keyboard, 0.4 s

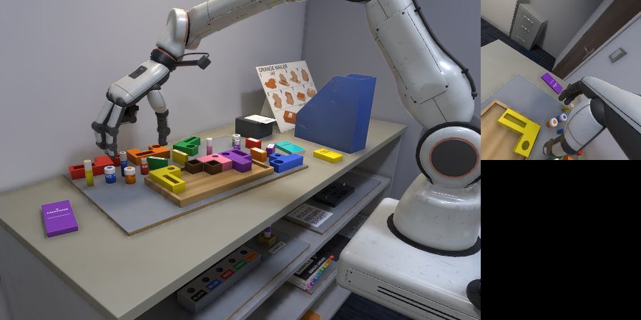R -236 289 830, -5 100 6, -78 0 -63, 110, tips 21 1 177, 34 132 178, 9 132 178, -14 57 93, -31 56 84. Base. Camera 1158, 1 36 93, 100 -3 0

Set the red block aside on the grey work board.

> a78 f3 w30 i6 e4 j4 z6
